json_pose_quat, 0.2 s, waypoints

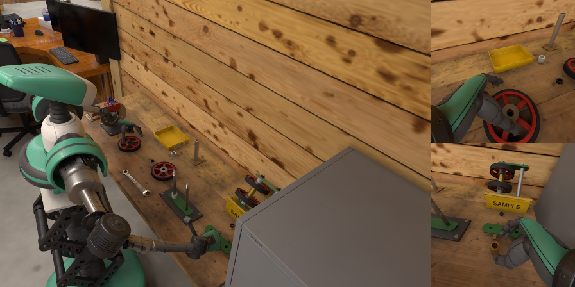R 415 -435 88, -1 50 -86, 100 1 -1, 44, tips 15 17 124, 24 76 125, 7 76 125, -10 40 66, -21 39 60. L 378 410 44, 7 -50 -86, -99 -16 1, 96, tips 15 12 123, 24 -106 124, 7 -107 125, -10 -40 66, -21 -39 60. Base. Camera -4 -1104 1218, 43 66 -62, 87 -49 7
{"right": {"position": [0.415, -0.435, 0.088], "rotation": [0.188, -0.680, -0.685, -0.180], "gripper": 0.044, "thumb": [0.015, 0.017, 0.124], "index": [0.024, 0.076, 0.125], "middle": [0.007, 0.076, 0.125], "ring": [-0.010, 0.040, 0.066], "little": [-0.021, 0.039, 0.060]}, "left": {"position": [0.378, 0.410, 0.044], "rotation": [0.172, 0.734, -0.626, 0.198], "gripper": 0.096, "thumb": [0.015, 0.012, 0.123], "index": [0.024, -0.106, 0.124], "middle": [0.007, -0.107, 0.125], "ring": [-0.010, -0.040, 0.066], "little": [-0.021, -0.039, 0.060]}, "base": [0.000, 0.000, 0.000]}

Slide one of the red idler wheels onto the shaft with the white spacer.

{"right": {"index": [0.024, 0.076, 0.126], "middle": [0.007, 0.077, 0.125], "ring": [-0.010, 0.041, 0.066], "little": [-0.021, 0.038, 0.060]}, "left": {"position": [0.378, 0.409, 0.027], "rotation": [0.172, 0.738, -0.621, 0.200], "thumb": [0.015, 0.008, 0.124], "index": [0.024, -0.099, 0.125], "middle": [0.007, -0.102, 0.125], "ring": [-0.010, -0.040, 0.065], "little": [-0.021, -0.039, 0.059]}}
